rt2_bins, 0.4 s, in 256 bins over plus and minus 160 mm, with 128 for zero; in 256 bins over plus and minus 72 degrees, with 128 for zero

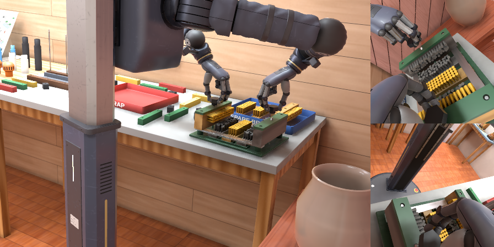R 440 -227 142, 1 0 -100, -79 62 0, 27, tips 15 25 124, 24 66 125, 7 68 125, -10 43 56, -22 41 51. L 393 -9 123, 0 1 -100, -29 96 1, 28, tips 13 -26 124, 23 -68 125, 6 -70 125, -10 -40 62, -21 -39 56. Base. Camera -775 -1063 561, 66 68 -32, 73 -68 6

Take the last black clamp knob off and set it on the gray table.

0 128 128 128 128 128 128 224 128 128 128 128 128 128 128 128 128 128 128 128 128 128 128 129 128 128 127 128 197 221 128 128 128 128 128 128 128 128 128 128 127 125 127 127 126 128 128 128
